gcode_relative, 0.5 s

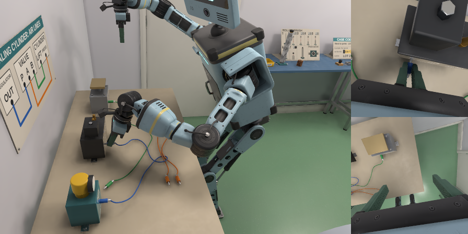R 549 -190 341, 0 -1 -100, 0 -100 1, 110. L 612 307 59, 42 0 -91, 0 -100 1, 11. Base. Camera 523 1105 715, -18 -81 -56, -98 17 6

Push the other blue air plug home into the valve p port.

T2 G91 G1 X12.2 Y-0.1 Z0.2 A0.0 B0.0 C0.0 S0.0
